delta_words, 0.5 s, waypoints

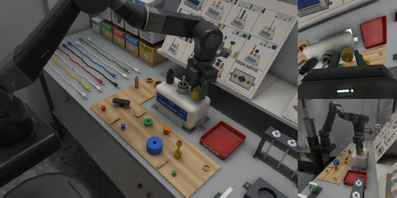R 187 575 721, 0 100 0, 48 0 -88, 46. Base. Camera 1510, 1 65 76, 100 -1 0

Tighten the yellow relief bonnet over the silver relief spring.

R left 1 up 1 ccw 23 close 5 B500500500
